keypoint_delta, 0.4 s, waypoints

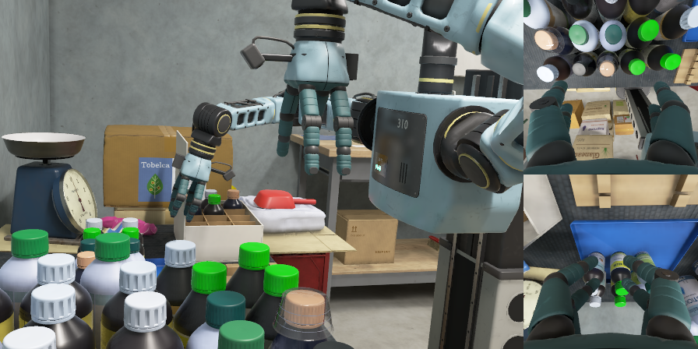R -168 311 1206, -28 96 -7, 24 0 -97, 33, tips 18 -24 131, 19 24 131, -19 24 131, -19 -24 131. L 65 89 652, 0 100 0, -21 0 98, 112, tips 19 66 131, 19 -66 131, -19 -66 131, -19 66 131. Base. Camera 1226, 1 18 98, 100 -6 0

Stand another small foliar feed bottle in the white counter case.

R421507365497499495495499503t500500500i500500500m500500500r500500500 L500500499501500500501501500
